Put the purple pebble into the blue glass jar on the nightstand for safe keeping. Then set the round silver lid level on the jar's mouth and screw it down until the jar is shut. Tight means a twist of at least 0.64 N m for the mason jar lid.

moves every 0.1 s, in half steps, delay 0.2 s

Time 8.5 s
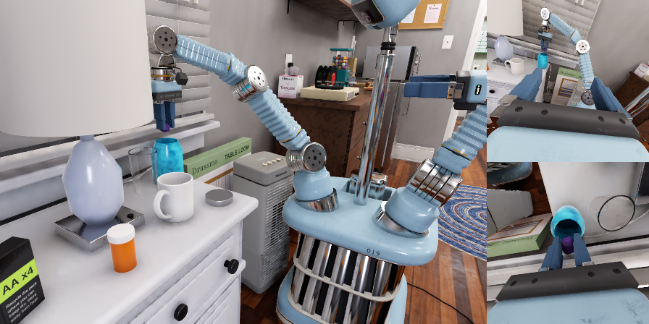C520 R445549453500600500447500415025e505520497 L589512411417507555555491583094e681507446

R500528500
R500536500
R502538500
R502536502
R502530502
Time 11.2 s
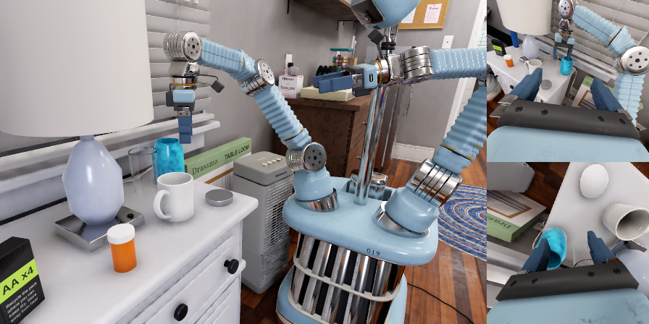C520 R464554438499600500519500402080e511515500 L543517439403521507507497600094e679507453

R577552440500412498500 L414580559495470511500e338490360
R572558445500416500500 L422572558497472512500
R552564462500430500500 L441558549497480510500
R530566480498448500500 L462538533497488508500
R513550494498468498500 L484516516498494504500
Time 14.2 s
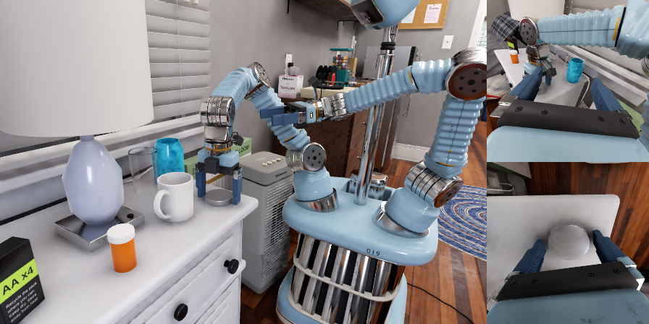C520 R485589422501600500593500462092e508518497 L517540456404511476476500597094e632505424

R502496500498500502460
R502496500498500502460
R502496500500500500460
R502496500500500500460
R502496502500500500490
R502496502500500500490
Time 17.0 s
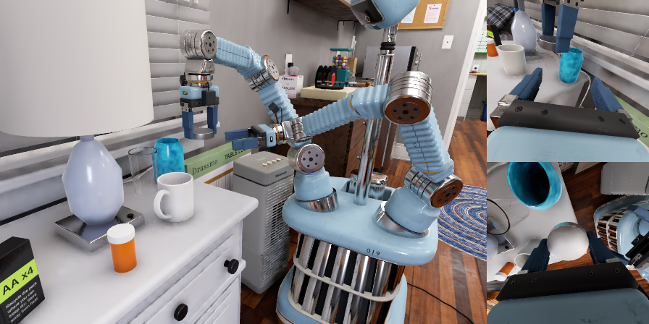C520 R470552445500600500562500578072e516512508 L487561460404511475475500597094e598520423

R439502515500422502500e449536492 L412528486
R445504513500430502500e454534489 L424516485
R461500509500446502500 L446506486
R475498507500464502500 L465502490
R488498503500482502500 L485498496
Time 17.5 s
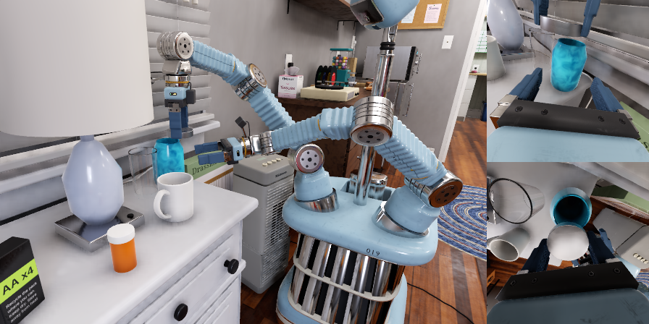C520 R455553450501600500498500600072e505519507 L464571458404511475475500597094e581535427

hold
R502496500500500500500 L502494500
hold
hold
hold
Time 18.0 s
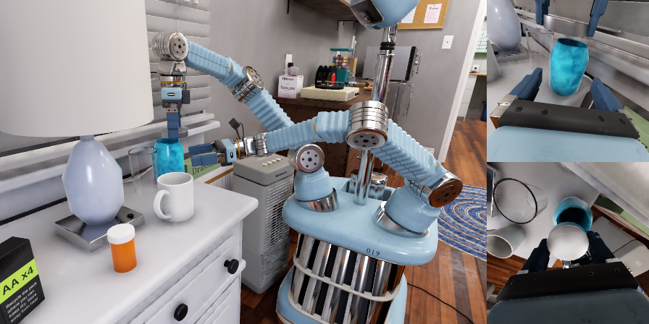C520 R452553450500600500487500599072e503522506 L461571457404510476476500597094e578538427

hold
L502494502
hold
hold
L502496500
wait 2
L494498499
L483498496
L469502492
L458502489
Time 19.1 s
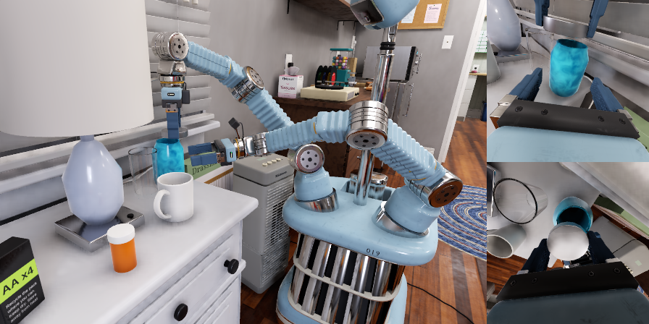C520 R452553450500600500487500599072e503522506 L460571457404510476476500597094e578538427

L452504488
L452502488
L454502487
L458500489
L471500491
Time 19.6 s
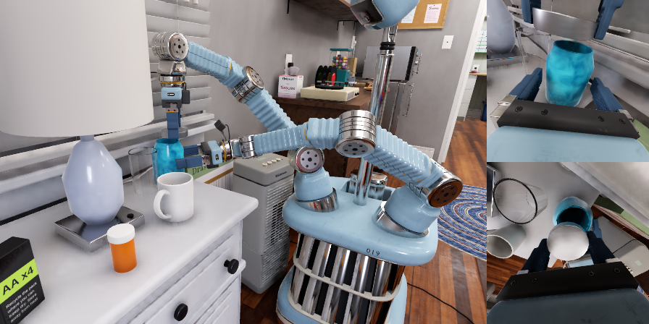C520 R452553450500600500487500599072e503522506 L449573454404511476475500597094e573545431

L481498494
hold
hold
L502496500
hold
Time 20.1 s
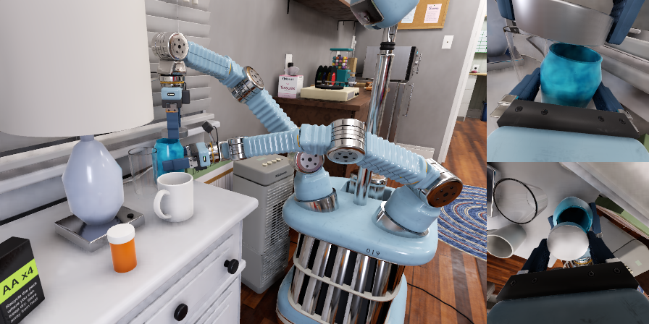C520 R452553450500600500487500599072e503522506 L441573452404511476476500597094e569550434

hold
L502496502500500500460
L502496502500500500460
L504496500500500500460
L504496500500500500490
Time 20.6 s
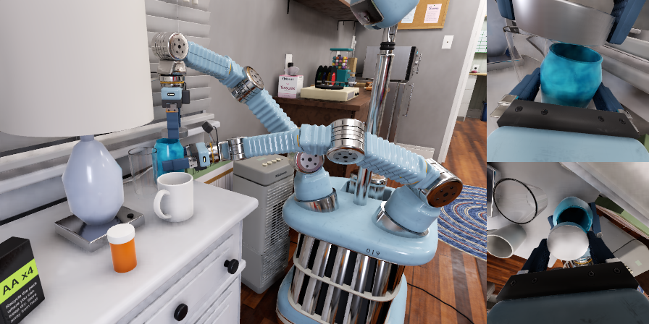C520 R452553450500600500487500599072e503522506 L441573452404510476476500597089e569551434

L504496500500500500490
L506496499500500500490
L510496497
L515496494
L521496491
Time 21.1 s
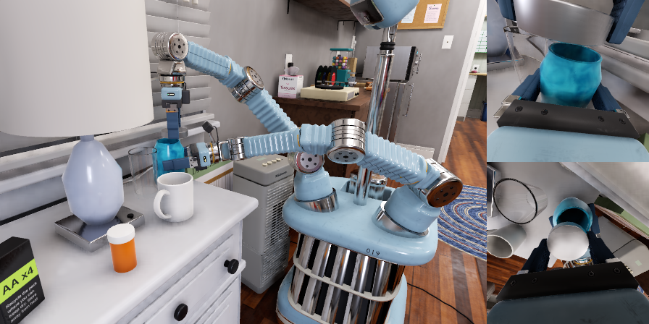C520 R452553450500600500487500599072e503522506 L442573452404511476476500597088e569550434

L525496491
L525496491
L519496492
L513496494
hold
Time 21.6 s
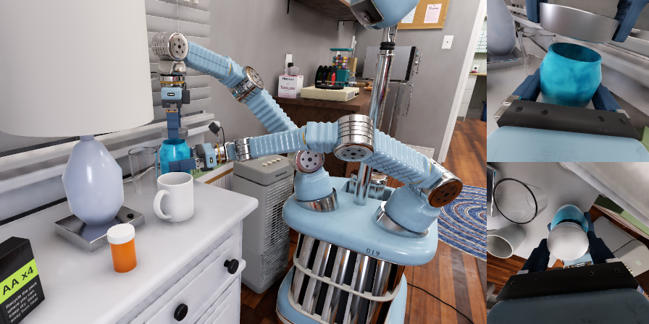C520 R452553450500600500487500599072e503522506 L447573450404511476476500597088e572547429

hold
hold
R504502502
R504510503
R504516503
R504516502
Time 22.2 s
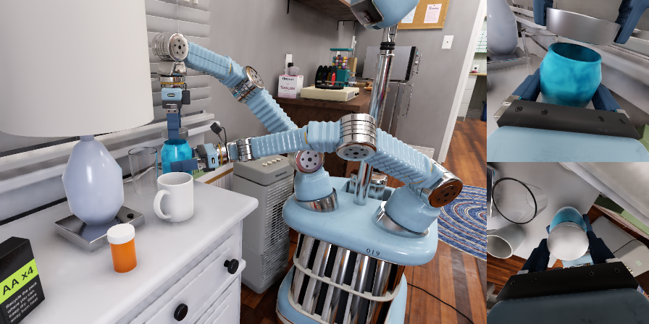C520 R452554451500600500487500599072e503521506 L448573450404511476476500597088e573546428

R504512500
R504506500
L502496500
hold
hold
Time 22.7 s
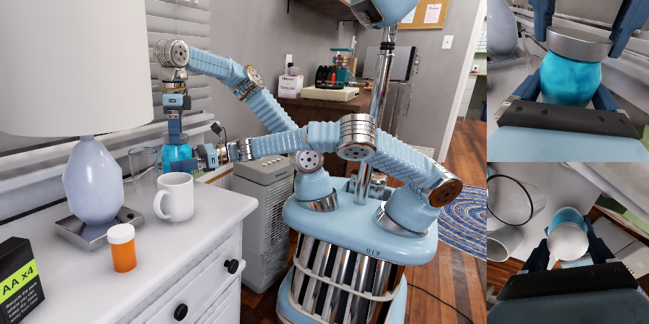C520 R452557451500600500487500599072e504521508 L448573450404510476476500597088e573546428

R502504502500516500500
R502504502500534500500
R502504500500556500500
R502504500500574500500
R502504502500592500500
R502502502500606500500
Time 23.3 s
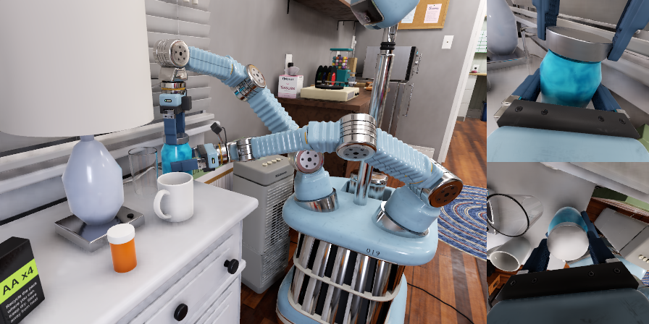C520 R452557451500600500516500599072e505520508 L448573450403511476476500597088e573546428

R502502502500612500500
R502502502500614500500e502498498
R502502502500612500500
R502502502500614500500
R504502502502612500500
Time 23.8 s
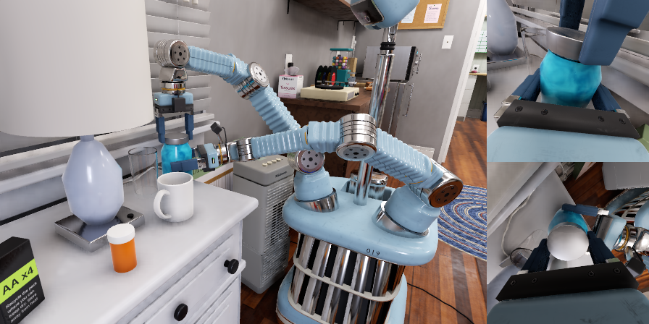C520 R452558451500600500589500545072e507518506 L448573450403511476476500597088e573546428

R502502502500614500500
R502502502500612498500
R502500502500612498500
R504500502502614498500
R504500502500614500500
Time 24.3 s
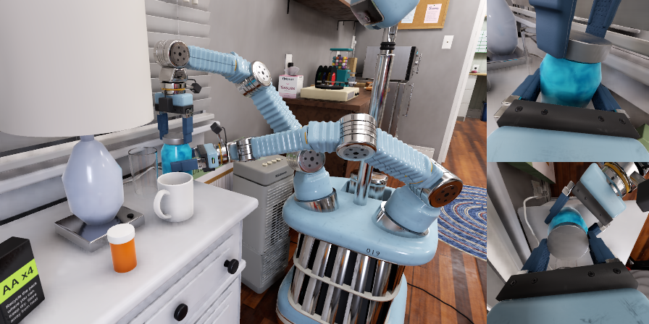C520 R452558451500600499586500449072e509517505 L448573450404511476476500597088e573546428

R504500502500614500500
R504500502500612498500e498502496
R504500502500612498500
R504500502500614498500
R504498502500614498500
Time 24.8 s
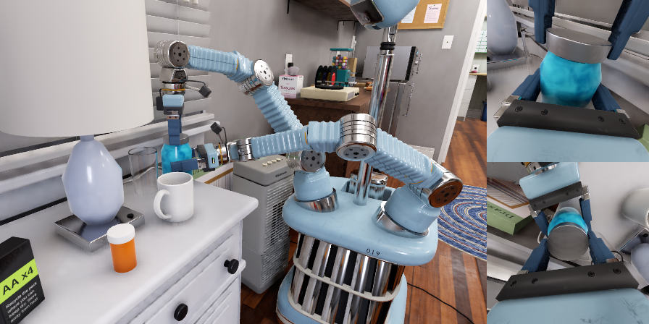C520 R452558451499600500504500400072e511516504 L448573450404511476476500597088e573546428

R504498500500612498500
R504498500500606498500
R504498500500600500500
R504498502500588500500
R504498502500578500500
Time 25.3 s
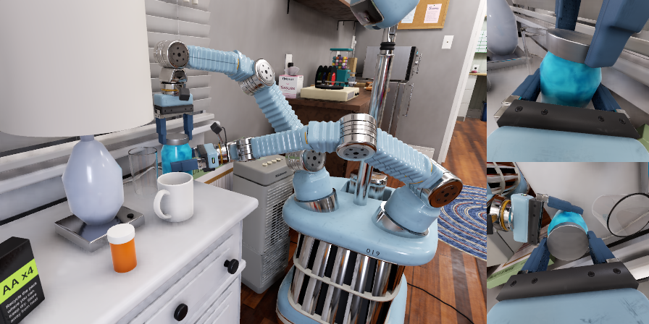C520 R452558451500600500419500442072e512515503 L448573450404511476476500597088e573546428

R502498500500566498500
R502498500500556498500
R504498500498548500500
R504498500498540500500
R504498500500536500500
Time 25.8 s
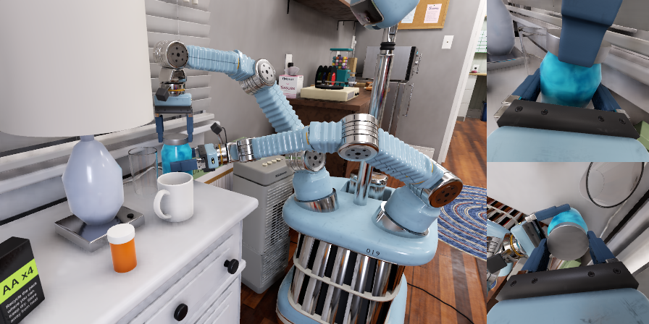C520 R452558451500600500400500493072e512515501 L448573450403511480479500598088e574546427

R504498502500534498500
R504498502
R504498502500518498500
R508498501 L495496493500492500490
L497496492500490500490
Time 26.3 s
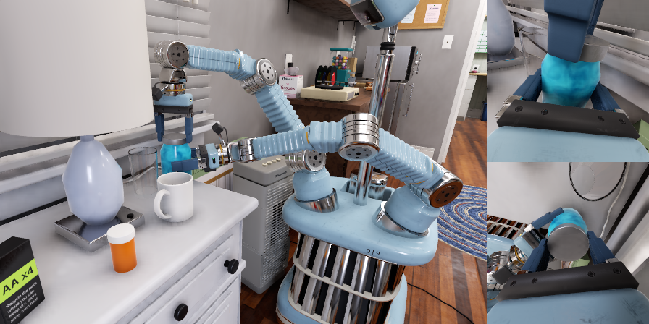C520 R452558451499600500401499511072e513514501 L448573451403510480480500598086e574545427

L497496492500490500490
hold
hold
R508498501500508496518 L495496493500490500510
hold
R504496502500508498500
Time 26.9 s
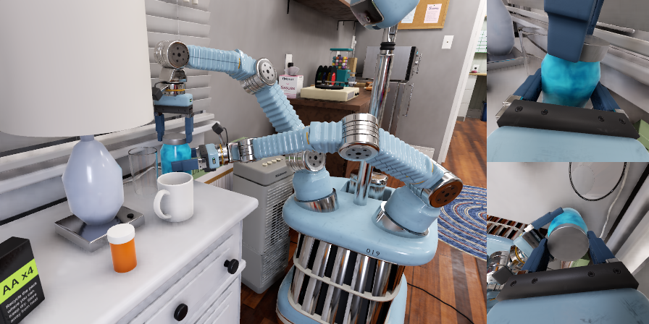C520 R452558451499600500401499511073e513514501 L448573451403510480480500598086e574546426

hold
R502490500 L510496503
R502480500 L521494506
R504462502500500502503e492504497 L539492509
R506442501498500504500 L560490513
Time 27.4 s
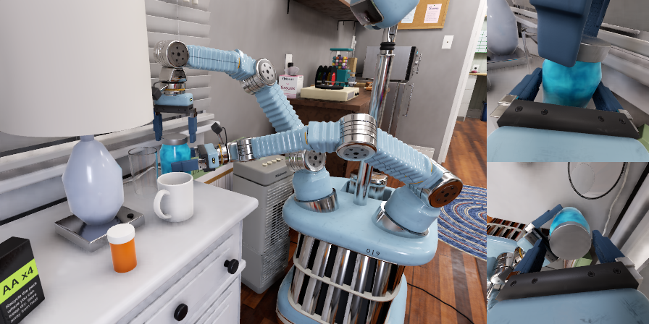C520 R452557451500600500401500514090e513514501 L448573450404510476476500597094e573546428

R511428507493500513500 L577488517
R521422510487500526500 L585488520
R528428513484500532500 L587486524
R525446511485500528500 L583488520
R515470506492500517500 L568490516500500498500
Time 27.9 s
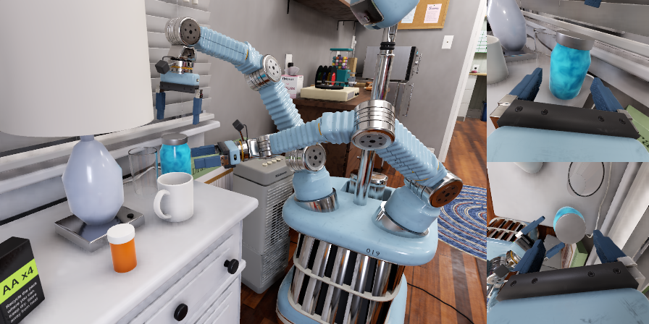C520 R455542452487599494402488515093e517511504 L466571454404510476476500597094e581537423

R506486503 L550492512
R502494500498500502500 L529494507
L514496502
hold
R502498502
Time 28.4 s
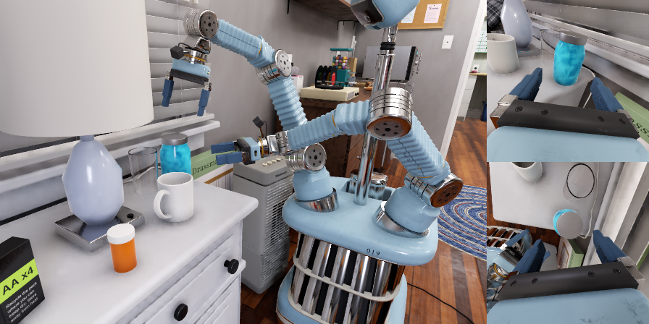C520 R457537453477597488404479516093e526507511 L479570457404511476476500597094e588529422

hold
hold
hold
hold
hold
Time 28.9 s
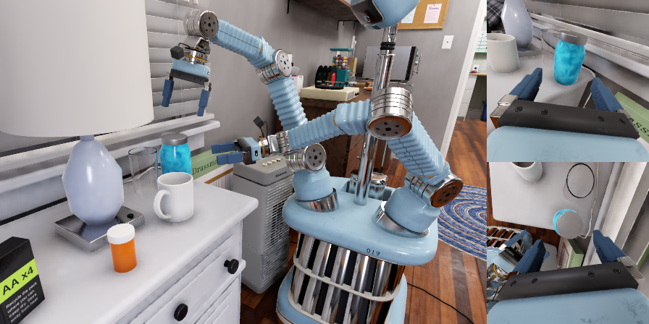C520 R457537453477597488404479516093e527507511 L479570457404511476476500597094e588529421

hold
hold
hold
hold
hold
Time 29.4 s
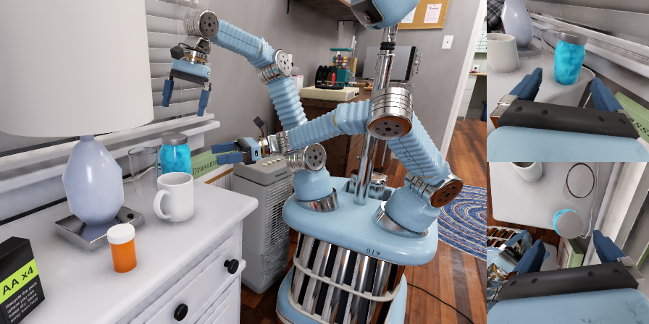C520 R457537453477597488404479516093e527507511 L479570457404511476476500597094e588529421

done
